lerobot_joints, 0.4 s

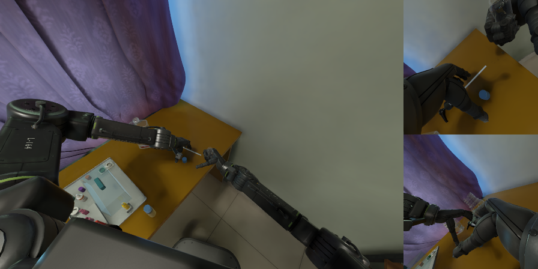R joints 27 21 -64 85 -16 13 131, 456 118 870, -19 98 -8, 97 20 10, 29, tips 13 -12 103, 17 31 56, 5 30 55, -9 27 50, -20 33 46. L joints 86 55 -122 112 38 -39 67, 480 201 820, -7 2 -100, -94 34 7, 81, tips 13 10 103, 17 -89 104, 3 -89 106, -11 -81 104, -24 -77 90. Torso joints 730. Base. Head 14 49. Camera 129 21 1398, 64 16 -75, 25 -97 0
{"right_j1.pos": 27.0, "right_j2.pos": 21.0, "right_j3.pos": -63.5, "right_j4.pos": 85.1, "right_j5.pos": -16.1, "right_j6.pos": 13.2, "right_j7.pos": 131.5, "right_grip.pos": 36, "right_thumb_x.pos": 12.8, "right_thumb_y.pos": -11.8, "right_thumb_z.pos": 102.7, "right_index_x.pos": 16.7, "right_index_y.pos": 30.6, "right_index_z.pos": 56.0, "right_middle_x.pos": 4.8, "right_middle_y.pos": 29.5, "right_middle_z.pos": 55.0, "right_ring_x.pos": -9.2, "right_ring_y.pos": 26.9, "right_ring_z.pos": 49.9, "right_little_x.pos": -19.8, "right_little_y.pos": 32.9, "right_little_z.pos": 46.0, "left_j1.pos": 86.4, "left_j2.pos": 54.6, "left_j3.pos": -122.0, "left_j4.pos": 112.0, "left_j5.pos": 37.7, "left_j6.pos": -38.9, "left_j7.pos": 66.8, "left_grip.pos": 100, "left_thumb_x.pos": 13.0, "left_thumb_y.pos": 10.0, "left_thumb_z.pos": 103.4, "left_index_x.pos": 17.5, "left_index_y.pos": -88.5, "left_index_z.pos": 104.4, "left_middle_x.pos": 3.2, "left_middle_y.pos": -88.9, "left_middle_z.pos": 105.8, "left_ring_x.pos": -10.8, "left_ring_y.pos": -81.2, "left_ring_z.pos": 103.7, "left_little_x.pos": -23.9, "left_little_y.pos": -77.0, "left_little_z.pos": 90.1, "t1.pos": 730.2, "forward.pos": 0.0, "left.pos": 0.0, "turn_left.pos": 0.0, "pan.pos": 14.4, "tilt.pos": 48.6}

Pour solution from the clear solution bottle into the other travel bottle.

{"right_j1.pos": 27.0, "right_j2.pos": 21.0, "right_j3.pos": -63.6, "right_j4.pos": 85.3, "right_j5.pos": -16.1, "right_j6.pos": 13.0, "right_j7.pos": 131.5, "right_grip.pos": 42, "right_thumb_x.pos": 12.7, "right_thumb_y.pos": -11.9, "right_thumb_z.pos": 103.0, "right_index_x.pos": 16.8, "right_index_y.pos": 35.0, "right_index_z.pos": 50.6, "right_middle_x.pos": 4.4, "right_middle_y.pos": 35.2, "right_middle_z.pos": 51.3, "right_ring_x.pos": -10.2, "right_ring_y.pos": 31.0, "right_ring_z.pos": 43.2, "right_little_x.pos": -16.1, "right_little_y.pos": 33.4, "right_little_z.pos": 45.8, "left_j1.pos": 86.4, "left_j2.pos": 58.6, "left_j3.pos": -122.6, "left_j4.pos": 114.9, "left_j5.pos": 36.6, "left_j6.pos": -37.5, "left_j7.pos": 69.1, "left_grip.pos": 100, "left_thumb_x.pos": 12.7, "left_thumb_y.pos": 10.2, "left_thumb_z.pos": 103.2, "left_index_x.pos": 17.7, "left_index_y.pos": -88.5, "left_index_z.pos": 104.5, "left_middle_x.pos": 3.0, "left_middle_y.pos": -89.6, "left_middle_z.pos": 105.7, "left_ring_x.pos": -10.3, "left_ring_y.pos": -89.7, "left_ring_z.pos": 102.3, "left_little_x.pos": -23.1, "left_little_y.pos": -88.0, "left_little_z.pos": 86.0, "t1.pos": 729.8, "forward.pos": 0.0, "left.pos": -0.1, "turn_left.pos": 0.0, "pan.pos": 14.2, "tilt.pos": 48.6}
